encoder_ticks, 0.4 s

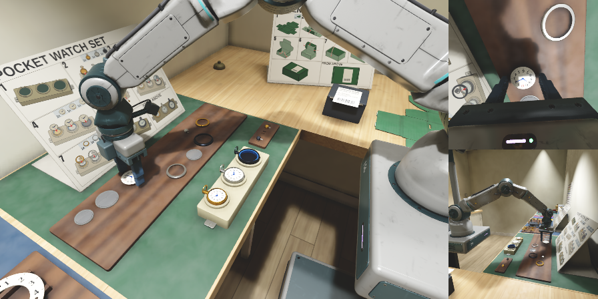R joints -2 59 23 72 -24 54 -46, 676 159 30, 0 0 -100, -96 26 0, 59. Torso joints 576. Base. Camera 300 467 468, 31 -71 -64, -91 -41 2
2028,2720,2308,2863,1774,2660,1526,59,576,0,0,2048

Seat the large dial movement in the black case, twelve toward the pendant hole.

2027,2724,2307,2862,1773,2657,1526,59,576,0,0,2048
